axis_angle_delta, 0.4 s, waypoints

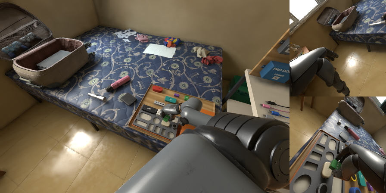R 307 -383 81, -1 -1 -100, 97 24 -2, 25, tips 16 26 123, 25 67 125, 6 67 124, -14 43 56. L 419 439 334, 0 0 -100, -100 0 0, 96, tips 17 13 122, 29 -106 123, 6 -107 125, -18 -107 121. Base. Head -38 50. Camera 111 -47 723, 51 -40 -76, -62 -79 0

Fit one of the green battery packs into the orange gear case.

right position: 2.8 8.9 -0.5; rotation: 0.04 0.01 1.00 12.8; gripper: 1.0; thumb: 0.2 1.8 -0.5; index: -0.1 -1.0 -0.2; middle: 0.0 -0.9 -0.3; ring: 0.0 0.0 0.0
left position: 0.0 0.0 0.0
base: 0.0 0.0 0.0
head: 0.1 0.0
